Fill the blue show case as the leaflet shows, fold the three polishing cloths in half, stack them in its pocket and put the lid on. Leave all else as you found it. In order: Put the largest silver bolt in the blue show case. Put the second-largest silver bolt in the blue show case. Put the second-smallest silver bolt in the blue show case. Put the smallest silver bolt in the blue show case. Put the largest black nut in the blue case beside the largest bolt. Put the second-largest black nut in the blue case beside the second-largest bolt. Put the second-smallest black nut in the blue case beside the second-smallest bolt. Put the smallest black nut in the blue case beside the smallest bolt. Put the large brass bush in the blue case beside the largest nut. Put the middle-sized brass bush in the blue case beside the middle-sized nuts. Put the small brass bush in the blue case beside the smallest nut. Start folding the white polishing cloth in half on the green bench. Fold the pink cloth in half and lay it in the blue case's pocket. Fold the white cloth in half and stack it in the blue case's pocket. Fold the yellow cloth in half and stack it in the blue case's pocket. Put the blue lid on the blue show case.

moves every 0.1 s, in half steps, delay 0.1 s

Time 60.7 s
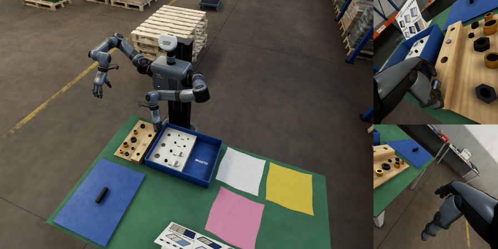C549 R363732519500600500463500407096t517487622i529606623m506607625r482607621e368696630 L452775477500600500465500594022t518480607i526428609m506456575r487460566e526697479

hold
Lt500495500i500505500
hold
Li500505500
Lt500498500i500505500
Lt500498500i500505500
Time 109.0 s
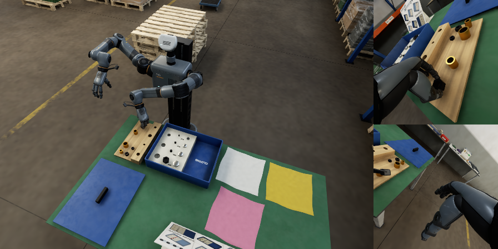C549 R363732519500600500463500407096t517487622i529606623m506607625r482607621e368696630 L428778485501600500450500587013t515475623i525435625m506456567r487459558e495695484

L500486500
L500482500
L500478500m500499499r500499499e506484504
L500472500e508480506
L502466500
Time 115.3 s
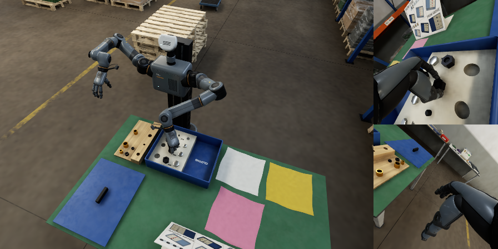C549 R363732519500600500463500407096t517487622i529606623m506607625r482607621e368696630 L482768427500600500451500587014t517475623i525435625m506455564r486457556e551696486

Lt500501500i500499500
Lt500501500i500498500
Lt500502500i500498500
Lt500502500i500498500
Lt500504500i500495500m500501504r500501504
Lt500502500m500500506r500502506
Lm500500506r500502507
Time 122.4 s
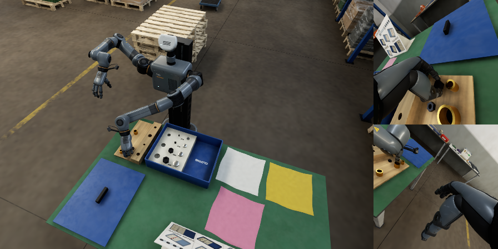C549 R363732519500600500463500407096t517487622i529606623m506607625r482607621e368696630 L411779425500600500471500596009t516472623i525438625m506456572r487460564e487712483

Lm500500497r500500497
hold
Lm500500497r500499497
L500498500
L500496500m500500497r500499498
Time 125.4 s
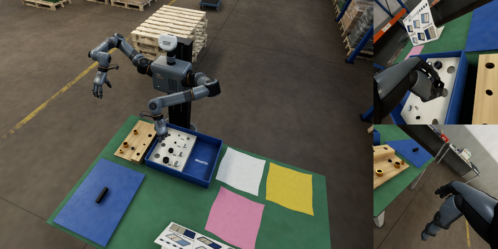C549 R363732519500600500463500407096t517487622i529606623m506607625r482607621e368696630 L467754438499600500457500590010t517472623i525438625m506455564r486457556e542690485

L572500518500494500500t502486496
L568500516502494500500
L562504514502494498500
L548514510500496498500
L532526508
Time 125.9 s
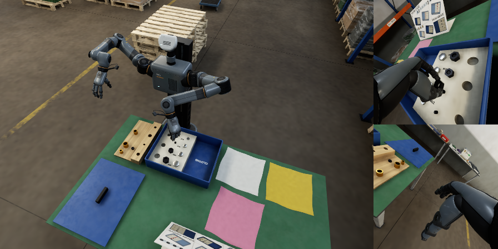C549 R363732519500600500463500407096t517487622i529606623m506607625r482607621e368696630 L486755443500600500452500588009t516472623i525438625m506455564r486457556e559691493

L518530504500498500500
L508530500
L502526500
L500520502
L498512500
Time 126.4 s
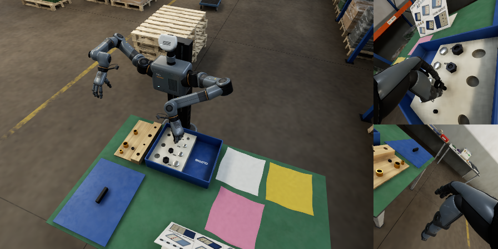C549 R363732519500600500463500407096t517487622i529606623m506607625r482607621e368696630 L489763443500600500451500587009t516472623i525438625m506455564r486457556e562694493

hold
L500500500
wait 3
L500500502
L500502502
L500504502
L500506502
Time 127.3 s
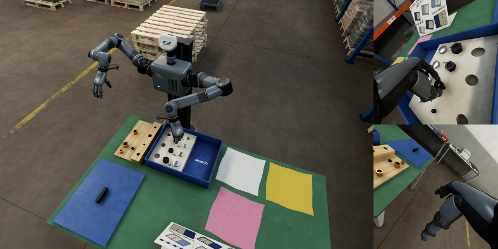C549 R363732519500600500463500407096t517487622i529606623m506607625r482607621e368696630 L489764443500600499451500587009t516472623i525438625m506455564r486457556e562694493

L500506500
L500504500
L500504500
L500506500
L500506500
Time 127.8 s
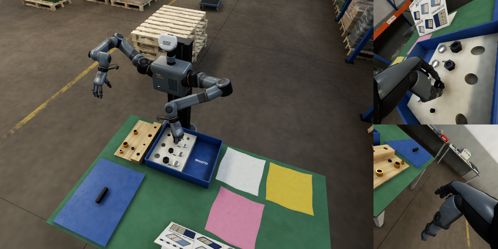C549 R363732519500600500463500407096t517487622i529606623m506607625r482607621e368696630 L489766444500600500451500587009t516472623i525438625m506455564r486457556e562695493

L500504500
L500504500
L500506500
L500506502
L500506502
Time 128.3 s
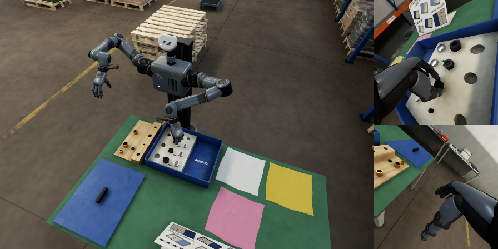C549 R363732519500600500463500407096t517487622i529606623m506607625r482607621e368696630 L489767443500600500451500587009t516472623i525438625m506455564r486457556e561695492

L500506500
L500504500
L500504500
L500504500
hold
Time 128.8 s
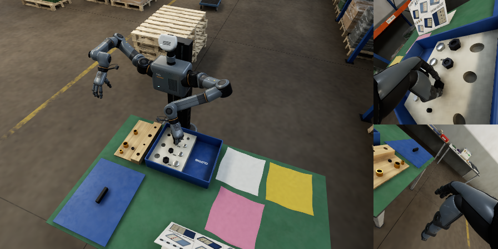C549 R363732519500600500463500407096t517487622i529606623m506607625r482607621e368696630 L489769444500600500451500587009t516472623i525438625m506455564r486457556e561696492

hold
Lt503490498i499511497
Lt501497499i500504499
Lt500501500i500499500
Lt500501500i500499500
Lt500501500i500498500
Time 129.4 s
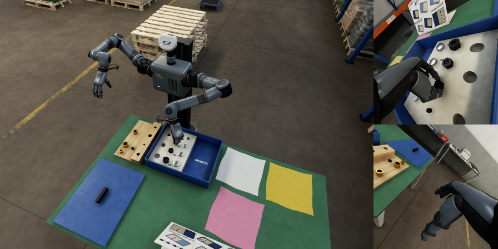C549 R363732519500600500463500407096t517487622i529606623m506607625r482607621e368696630 L489769444500600499451500587012t516474623i525437625m506455564r486457556e561696492

Lt500502500i500498500
Lt500503500i500496500
Lt500504500i500496500
Lt500502500i500496500
hold
hold
Li500501500
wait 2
L500492500i500501500e496492502
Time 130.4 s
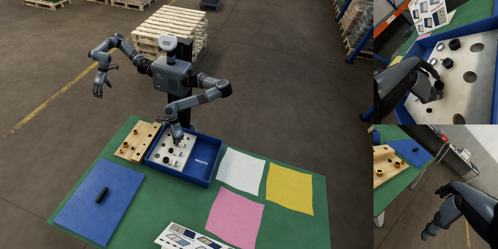C549 R363732519500600500463500407096t517487622i529606623m506607625r482607621e368696630 L489769444500600500451500587018t516478623i525432625m506455564r486457556e561696492

L500480500e500486506
L500470500t500499500i500499500m500501505r500501504
L498464500t501499500m500500506r500502506
L492456500500502500500i500498500m500500506r500502507
L484454498500508500500m500500506r500501505
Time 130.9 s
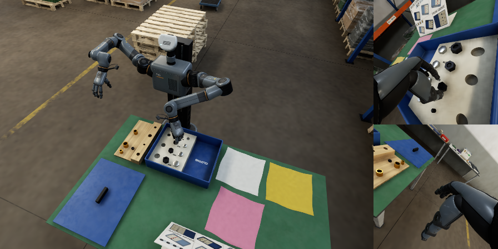C549 R363732519500600500463500407096t517487622i529606623m506607625r482607621e368696630 L489763443500600499451500587017t516477623i525432625m506456568r487459560e562693493

L464464494500516500500r500500504
L446480492500524500500m500501503
L434492492500528498500m500501502
L430498492500530500500r500500501e460492480
L428500492500532500500e462492482
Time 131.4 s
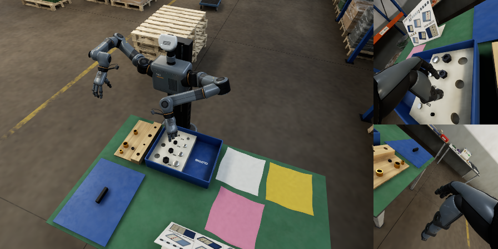C549 R363732519500600500463500407096t517487622i529606623m506607625r482607621e368696630 L477755442500600500467500594017t517477623i526430625m506456574r487459566e556691491

L428498490500534500500e462498482
L428500490500532502500e462502482
L430500490500532502500e464502484
L430500490500532502500
L428500492500532502500
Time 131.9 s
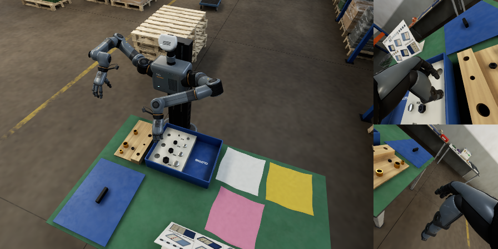C549 R363732519500600500463500407096t517487622i529606623m506607625r482607621e368696630 L457755440501600500497500600017t517477623i526430625m506457575r487460567e545690486

L428500492500532502500
L428500490500532502500
L430500490500532502500e456504488
L430500490498532502500
L430502492498532502500
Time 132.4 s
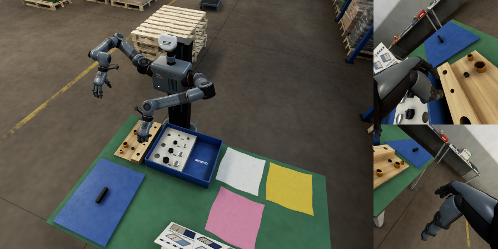C549 R363732519500600500463500407096t517487622i529606623m506607625r482607621e368696630 L437755437500600501528499596017t517477623i526430625m506457575r487460567e533692481

L432508492500530500500
L442522494500524500500
L456538496500518502500
L474546498500510502500
L488546502e486516496
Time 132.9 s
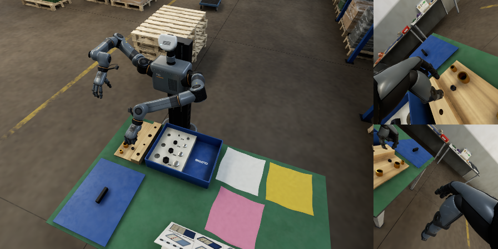C549 R363732519500600500463500407096t517487622i529606623m506607625r482607621e368696630 L420760436501600501551499586017t517477623i526430625m506457575r487460567e521697478

L494538502
L496532502
L498524502
L500518502
hold
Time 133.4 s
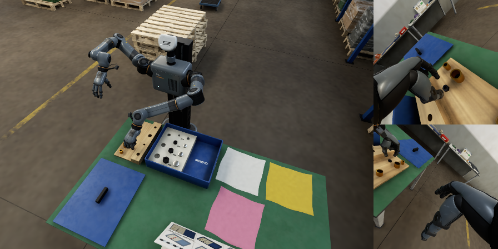C549 R363732519500600500463500407096t517487622i529606623m506607625r482607621e368696630 L418770436500600501552499585017t517477623i526430625m506457575r487460567e518701477

L500502500
hold
hold
L500506500498500500500
L500510500
L500516502
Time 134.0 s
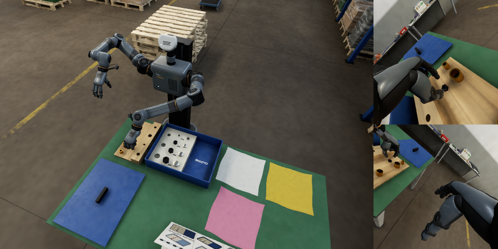C549 R363732519500600500463500407096t517487622i529606623m506607625r482607621e368696630 L418771436500600500552500586017t517477623i526430625m506457575r487460567e518702477

L500518502
L500518500
L500518500
L500516500
L500514500
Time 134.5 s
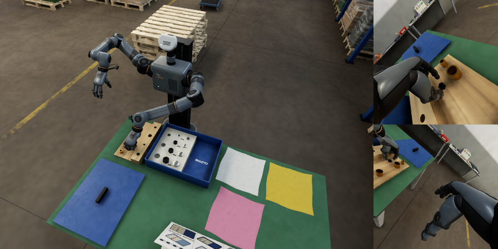C549 R363732519500600500463500407096t517487622i529606623m506607625r482607621e368696630 L418776436500600500552500586017t517477623i526430625m506457575r487460567e518705476

L500510500
L500508500
hold
hold
Lt500498500i500502500
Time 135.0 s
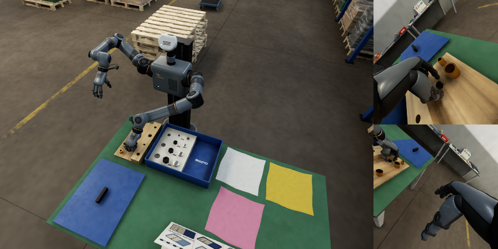C549 R363732519500600500463500407096t517487622i529606623m506607625r482607621e368696630 L418779436500600500552500586017t517477623i526430625m506457575r487460567e517706476

Lt500496500i500504500
hold
Lt500496500i500504500
Li500504500
L500502500t500497500i500505500
Lt500497500i500505500
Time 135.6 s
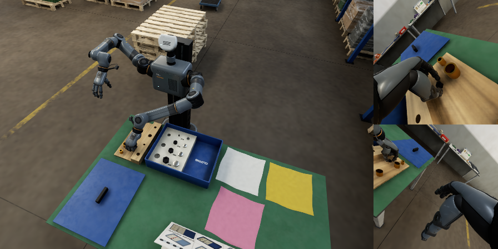C549 R363732519500600500463500407096t517487622i529606623m506607625r482607621e368696630 L418779436500600500552500586009t517472623i525436625m506457575r487460567e517706476

Lt500497500i500505500
Lt500496500i500506500
Lt500499500i500503499
L502502500t501495498i500506497m500500498r500500498
Lt501491497i499510496m500500497r500500497
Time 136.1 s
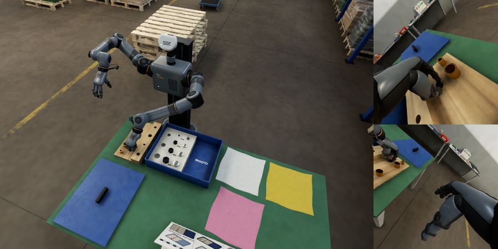C549 R363732519500600500463500407096t517487622i529606623m506607625r482607621e368696630 L418779436500600500552500586006t517470624i525439625m506457575r487460567e517706476

L500500500t501490497m500500497r500500497
Lm500500497r500500497
Lt502491498m500500497r500500497
L500500500t503491498m500500497r500500497
Lm500500497r500500497
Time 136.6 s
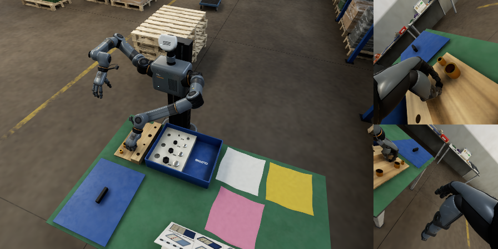C549 R363732519500600500463500407096t517487622i529606623m506607625r482607621e368696630 L418779436500600500552500586004t516469623i525440625m506457570r487459562e517706476

hold
L500502500m500500497r500499497
hold
hold
Lm500499498r500499499
hold
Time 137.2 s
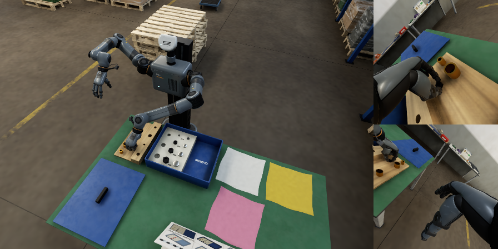C549 R363732519500600500463500407096t517487622i529606623m506607625r482607621e368696630 L418779436500600500552500586004t516469623i525440625m506456565r487458557e517706476

hold
L500498500
L500494500
L500490500
L500484500
L500478500
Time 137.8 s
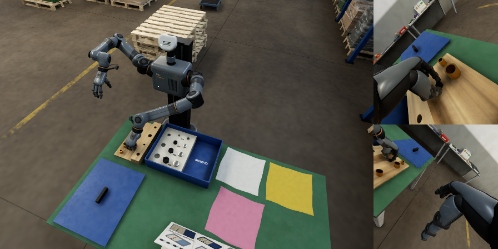C549 R363732519500600500463500407096t517487622i529606623m506607625r482607621e368696630 L418778436500600500552500586005t516469623i525440625m506455564r486458557e517706476

L500474500
L500470502
L500462502
L500454500
L502446500e506472508
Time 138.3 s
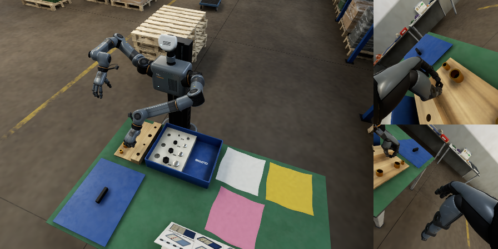C549 R363732519500600500463500407096t517487622i529606623m506607625r482607621e368696630 L418769436500600500552500585005t516469623i525440625m506455564r486458557e519703477

L512442502500494500500e512468510
L524442508500486500500e520466512
L542456512500478500500
L554474516500472500500
L560490518500470500500
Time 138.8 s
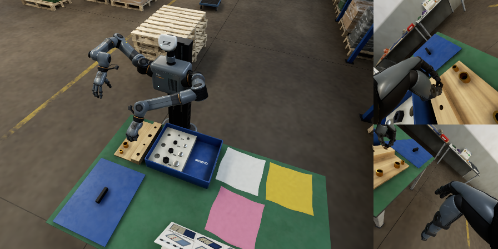C549 R363732519500600500463500407096t517487622i529606623m506607625r482607621e368696630 L425755438499600499541501591005t516469623i525440625m506455564r486458557e523695479

L560498518500470498500
L560500516502470498500
L560500518502468500500
L560500518500468500500e530486512
L560502518500470498500
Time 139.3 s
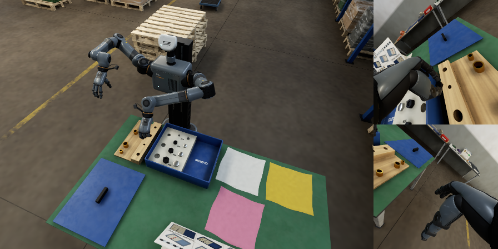C549 R363732519500600500463500407096t517487622i529606623m506607625r482607621e368696630 L441754443499600499512501599005t516469623i525440625m506455564r486458557e534692482

L560502518502470498500
L560502518502468498500
L560500516500468498500
L560502518500468498500
L560502518502468500500
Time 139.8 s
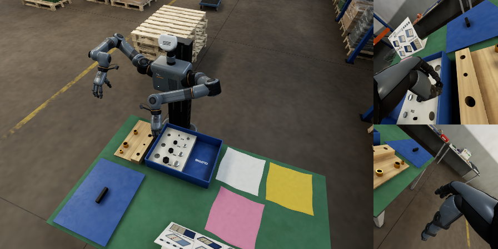C549 R363732519500600500463500407096t517487622i529606623m506607625r482607621e368696630 L458754448500600499483501599005t516469623i525440625m506455564r486458557e543689485

L560500518502470500500e530494516
L560500518500470498500e528490518
L560500516500468498500
L560502518502468498500
L560500518502468498500
